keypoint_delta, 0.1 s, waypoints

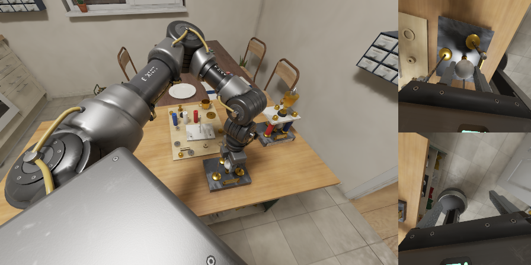R 578 372 53, 0 100 0, 76 0 -65, 110. L 121 535 316, 0 100 0, 20 0 -98, 41. Base. Head 41 48. Camera 637, 0 74 67, 100 0 0

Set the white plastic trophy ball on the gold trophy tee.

R500500500 L499505501498500506502500494 B500500500 E498500
